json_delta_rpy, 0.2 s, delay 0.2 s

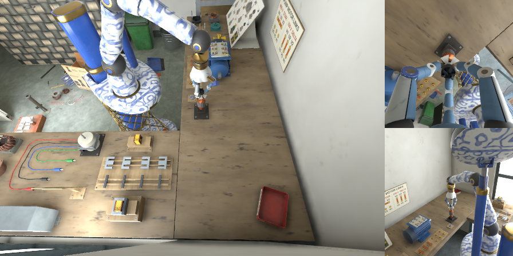R 471 175 167, -1 0 -100, -62 -79 1, 37, tips 0 -27 147, 22 13 147, -23 13 146. Base. Camera 860 -262 812, -38 35 -86, 74 67 -5

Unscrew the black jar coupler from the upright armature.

{"arm": {"position": {"x": 0.1, "y": 0.1, "z": 0.8}, "rotation": {"roll": 0.0, "pitch": 0.0, "yaw": 2.7}, "grip": 0.16, "thumb": {"thumb_x": 0.0, "thumb_y": 2.7, "thumb_z": 0.0}, "index": {"index_x": -2.0, "index_y": -0.4, "index_z": 0.1}, "middle": {"middle_x": 1.4, "middle_y": -0.8, "middle_z": 0.0}}}
